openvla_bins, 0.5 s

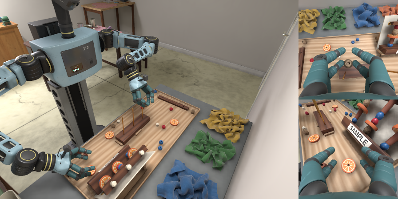R -255 263 723, 74 24 62, 40 58 -71, 61, tips 19 -39 131, 19 39 131, -19 39 131, -19 -39 131. L -8 15 855, 48 87 13, -67 46 -58, 13, tips 19 15 130, 19 -14 130, -19 -18 131, -19 18 131. Base. Camera 736, 2 -78 -63

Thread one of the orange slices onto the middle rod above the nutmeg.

128 128 128 128 128 128 141 128 128 128 128 128 128 128 128 128 128 128 128 89 131 111 128 137 136 30 128 128 128 128 128 128 128 128 128 128 128 128 128 128 128
